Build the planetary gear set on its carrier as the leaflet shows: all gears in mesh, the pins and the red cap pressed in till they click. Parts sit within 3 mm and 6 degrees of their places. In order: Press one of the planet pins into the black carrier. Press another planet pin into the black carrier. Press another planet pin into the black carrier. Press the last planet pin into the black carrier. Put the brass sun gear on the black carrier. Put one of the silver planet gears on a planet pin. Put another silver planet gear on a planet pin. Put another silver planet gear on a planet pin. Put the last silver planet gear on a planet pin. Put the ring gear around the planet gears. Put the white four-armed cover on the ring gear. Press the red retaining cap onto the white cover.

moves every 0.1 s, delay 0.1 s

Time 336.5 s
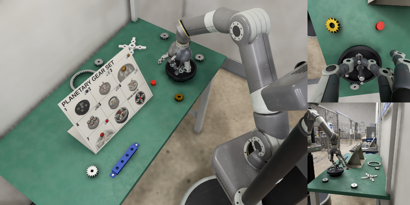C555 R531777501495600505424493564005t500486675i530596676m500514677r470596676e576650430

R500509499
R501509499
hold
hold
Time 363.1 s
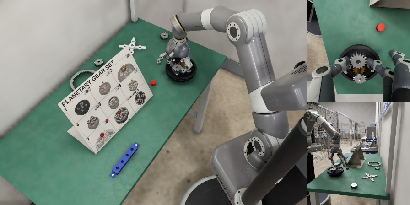C555 R530775502500600499421501562045t500463676i530594676m500532678r470595677e574653432

R500508500
R500509500
R500508500
R500505500
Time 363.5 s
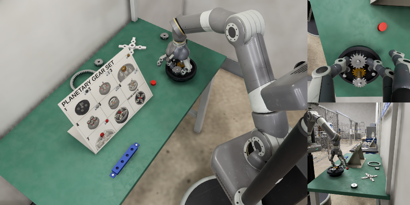C555 R530779502500600499421501562045t500463676i530594676m500532678r470595677e574655433

hold
R500500500
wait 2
Rt500509498m500487497
R500499499t500503499m500495499
Rt500499500m500501500
R500496500t500498500m500502500
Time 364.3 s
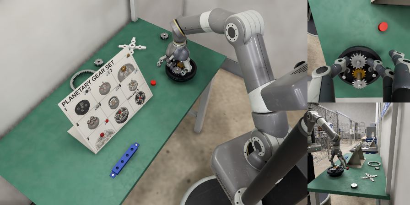C555 R530780502500600500421500562047t500462676i530594676m500533678r470595677e574655433

R500487500t500497500m500503500
R501478500501501501500t500496500m500503500
R508470504501505501500t500490500i500514493m500511500r500515492
R517466509500510500500t500492500i500520489r500519490
